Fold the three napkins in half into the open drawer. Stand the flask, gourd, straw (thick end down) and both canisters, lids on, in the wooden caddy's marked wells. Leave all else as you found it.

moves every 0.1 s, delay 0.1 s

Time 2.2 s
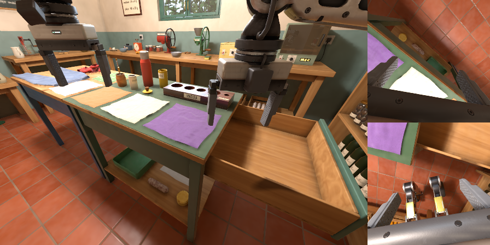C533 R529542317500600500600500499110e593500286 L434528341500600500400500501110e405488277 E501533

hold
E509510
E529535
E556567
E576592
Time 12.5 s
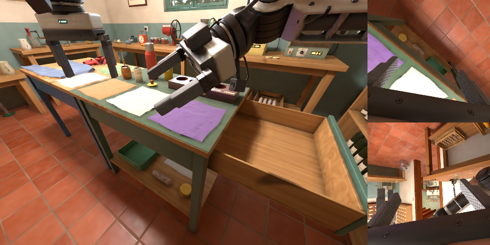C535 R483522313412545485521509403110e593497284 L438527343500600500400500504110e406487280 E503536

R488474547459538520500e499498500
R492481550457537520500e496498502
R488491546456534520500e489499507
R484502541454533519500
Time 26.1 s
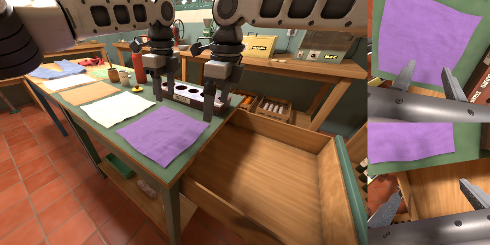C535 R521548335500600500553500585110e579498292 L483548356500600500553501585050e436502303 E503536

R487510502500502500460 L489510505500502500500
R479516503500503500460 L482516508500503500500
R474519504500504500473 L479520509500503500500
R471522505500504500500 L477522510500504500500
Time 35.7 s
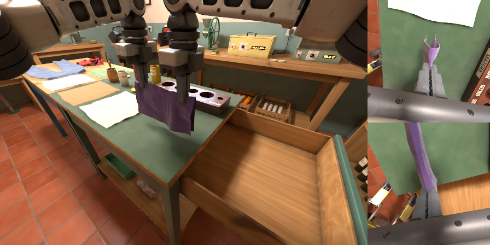C535 R498543338500600500562500578002e556497296 L465543365500600500562500578002e432503303 E503536

R501500500 L502500500 B500500452
B500500442
R501500500 L501500500500501500500 B500500434
R501500500 L501500500 B500500429
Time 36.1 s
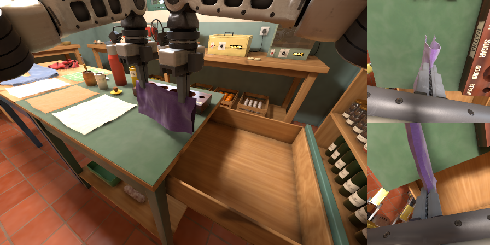C535 R498543338500600500562500578002e556498296 L465543365500600500562500578002e432503303 E503536

B500500426
B500500426
B500500428
B500500433
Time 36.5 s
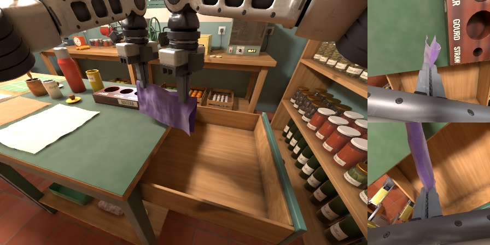C535 R499543338500600500562500578002e556498296 L465543365500600500563500578002e432503303 E503536

B500500441
B500500452
B500500463
L499500500 B500500476
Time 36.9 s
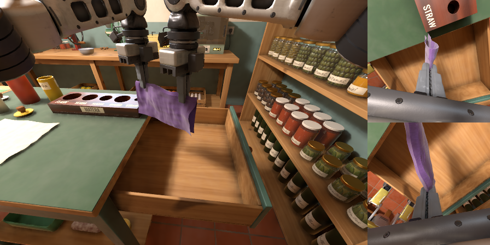C535 R498543338500600500562500578002e556498296 L465543365500600500563500578002e432503303 E503536

R499500500 B500500490
R498500500 L498500500
hold
hold
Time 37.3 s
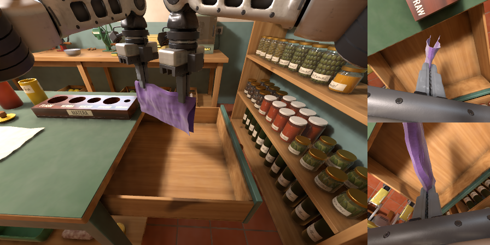C535 R498543338500600500562500578002e556498296 L465543365500600500563500578002e432503303 E503536

hold
hold
hold
hold
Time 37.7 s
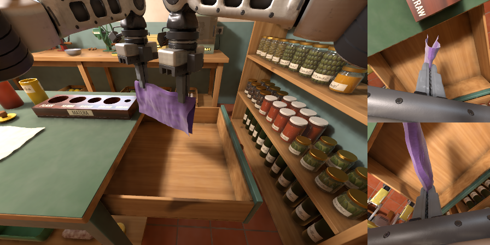C535 R498543338500600500562500578002e556498296 L465543365500600500563500578002e432503303 E503536

hold
hold
hold
hold
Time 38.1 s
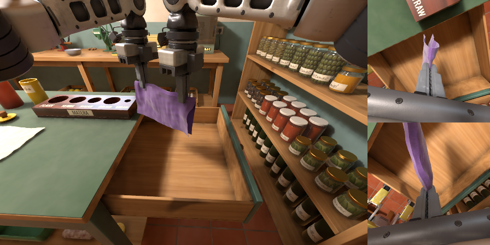C535 R498543338500600500562500578002e556498296 L465543365500600500563500578002e432503303 E503536

hold
hold
hold
hold
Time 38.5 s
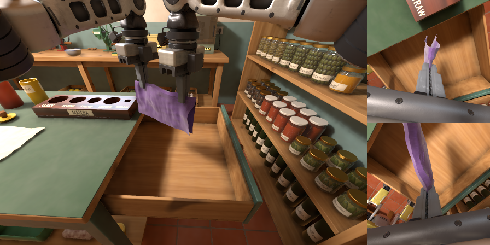C535 R498543338500600500562500578002e556498296 L465543365500600500563500578002e432503303 E503536

hold
hold
hold
hold
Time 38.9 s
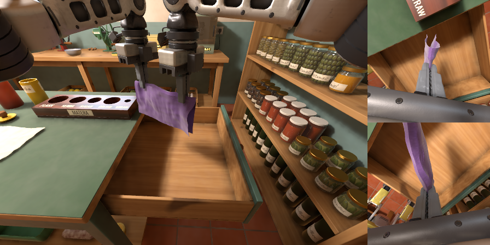C535 R498543338500600500562500578002e556498296 L465543365500600500563500578002e432503303 E503536

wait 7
R503503506502498499500 L502503503502498499500
R507506513504496498500 L505507507504496499500
R511511521505494497500 L507511512506493498500
R514514527507492497500 L509513515508491498500
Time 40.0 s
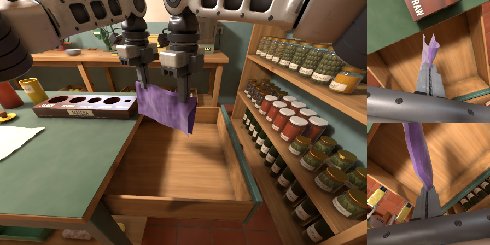C535 R499544341501600503560497580002e556498296 L466544366501600503560497580002e431504303 E503536

R515515529508491496500 L510514516509491498500
R515514529509491496500 L510514516509491497500
R515514529509491496500e503505502 L510514516509490497500
R515513529508491496500e502505502 L510514516508490497500
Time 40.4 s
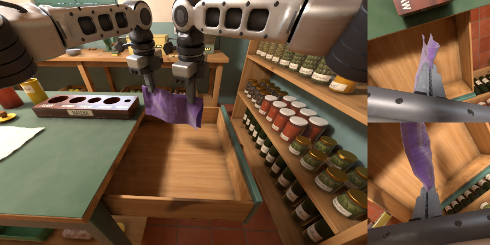C535 R505550353506599514548485586002e557502298 L470550373503599515549485586002e431506304 E503536

R515513529508491496500e503507503 L510514516509491498500
R514514529509491496500 L510514517509491498500
R514514530509491496500 L510514516509490497500
R514514530508491496500 L509514516509490497500
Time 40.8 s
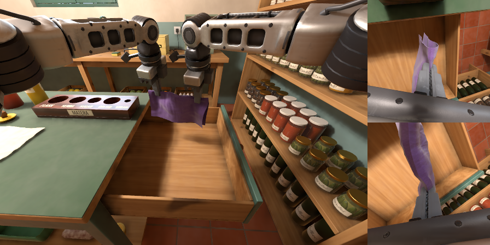C535 R512556366509596527535472589002e558505300 L474556380503596528535472589002e432509305 E503536

R515513529508491496500 L509514516509491498500
R515513529508491496500 L510514516508491498500e510504502
R514513529509491497500 L510513516508490497500
R513514529509491497500 L509513516509490497500
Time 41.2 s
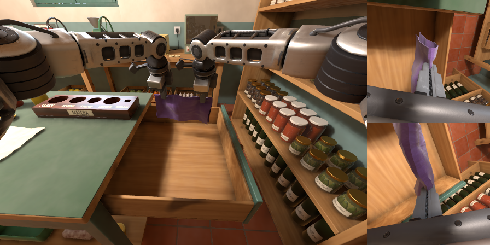C535 R518562378510591539521460589002e559511302 L478562387502591541521460589002e435511306 E503536

R513514528508491496500 L508514516509491498500
R512515527508492496500e499512503 L507515516509491498500
R509519525508495497500e496513503 L506518517509493499500
R506521523508498497500 L505522517508496500500
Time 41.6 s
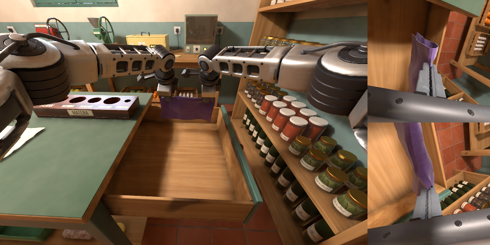C535 R524569391508585551507448585002e560516303 L482568394498585552507448585002e440515308 E503536

R503525521508500497500 L503525518508497500500
R502526519508501498500 L501527519508498501500
R501527518508501498500 L500527519508499502500
R501527518508501498500 L500526518508499501500
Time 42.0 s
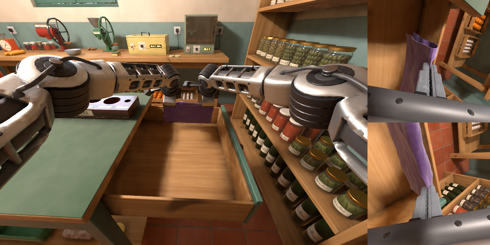C535 R525579400511579561504439579002e556525305 L483579402495578562503438579002e446523309 E503536

R501522515507501498500 L501521514507499501500
R501515511505501499500 L501516510505499501500
R500507505 L500507506
hold
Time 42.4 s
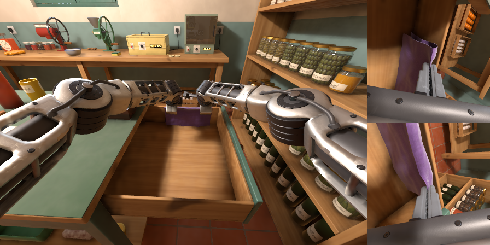C535 R526588406513572568503431572002e549534305 L483588408493572569503431572002e452532310 E503536

hold
hold
hold
hold
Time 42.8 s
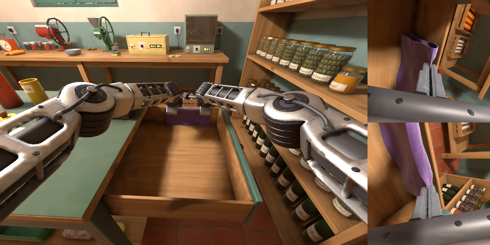C535 R526589407513572568503431572002e548535305 L483589409493572569503431572002e452533310 E503536

hold
hold
hold
hold
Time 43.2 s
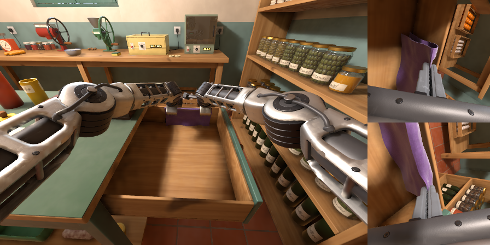C535 R526589407513572568503431572002e549535305 L483589409493572569503431572002e452533310 E503536

L500501500
hold
R500501499 L500501499
R500503497500500499500 L499503496
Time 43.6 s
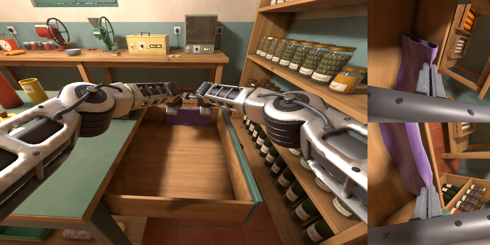C535 R526589407513572568503431572002e549535305 L483589409493572569503431572002e452533310 E503536

R500506493499500499500 L499506492498500500500
R500508489497500500500 L499508489497500500500
R500509486496500500500 L499509486496500500500
R499509484495500500500 L498509484495500501500
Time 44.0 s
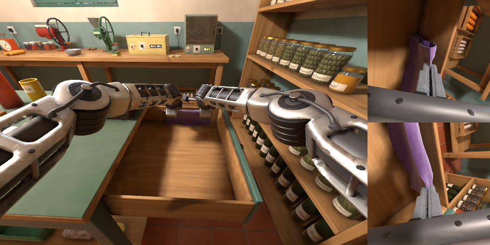C535 R526591404514573567503432574002e551534305 L483591405493573568503432574002e449532310 E503536

R500509484495500500500e508492500 L499509483495500501500
R500509484495500500500 L499509483495499500500
R500509483495500500500 L499510483495499500500
R500510484495500500500 L499510484495500500500
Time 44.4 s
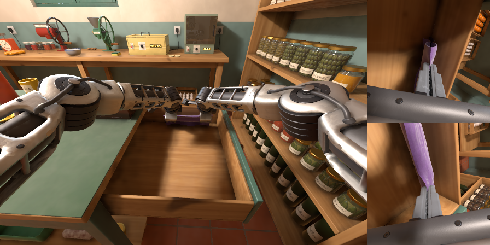C535 R525595397513578562503438578002e555530305 L483595398492578562503438578002e445529310 E503536

R499511485495500500500 L499511485495500501500
R499512485495500500500 L499512486495500501500
R500512485496500500500 L499513485495500500500
R500512486496500501500 L499512485496500500500
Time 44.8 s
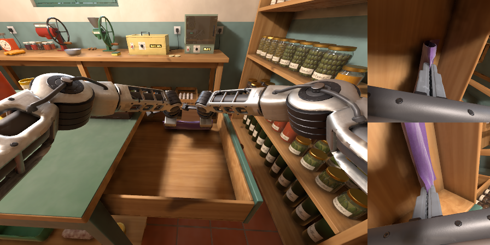C535 R525599390513582556503443582002e559530305 L483600392492582557504444582002e442529310 E503536

R500513486495500501500 L499512486496500500500
R499513486495500500500 L499513486495500500500
R499513486496500500500 L499513486495500500500
R500513486496500500500 L499513486496500501500
